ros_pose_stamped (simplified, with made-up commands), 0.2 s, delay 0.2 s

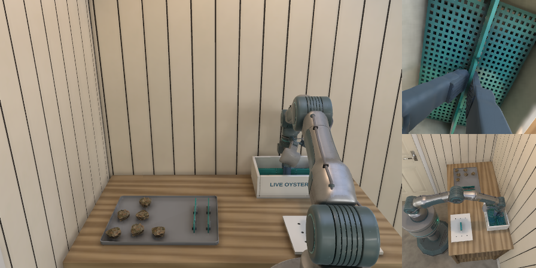R 738 204 66, 0 0 -100, -94 -35 0, 3. Base. Camera -646 42 755, 87 35 -35, 37 -93 -2
pose: {position: {x: 0.7380, y: 0.2039, z: 0.0664}, orientation: {x: -0.821, y: 0.571, z: 0.002, w: 0.000}}
gripper: {position: 0.0033}
base: {forward: 0.0000, left: 0.0000, turn_left: 0.000}

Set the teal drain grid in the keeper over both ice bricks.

pose: {position: {x: 0.7387, y: 0.2038, z: 0.0654}, orientation: {x: -0.821, y: 0.571, z: 0.001, w: 0.000}}
gripper: {position: 0.0160}
